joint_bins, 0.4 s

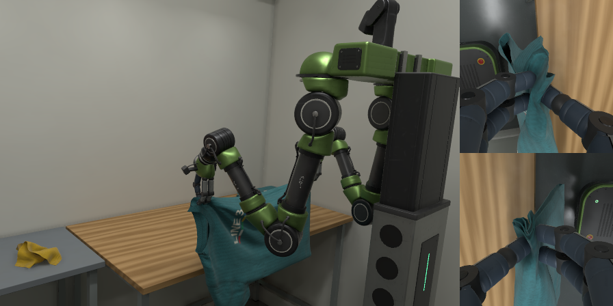R joints 12 1 146 13 -100 170, 437 -264 1083, 14 1 -99, -98 -10 -14, 2, tips 0 -13 145, 12 6 146, -12 7 146. L joints 28 5 141 28 -103 160, 437 340 1083, 14 -2 -99, 98 -17 14, 0, tips 0 9 145, 12 -8 146, -12 -9 146. Torso joints 660. Base. Camera -543 1124 1449, 72 -67 -16, -67 -74 5

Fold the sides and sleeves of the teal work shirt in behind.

128 128 129 128 128 128 0 128 128 128 128 128 128 128 128 128 128 128 129 128 128 128 1 128 128 128 128 128 128 128 128 128 128 211 129 128
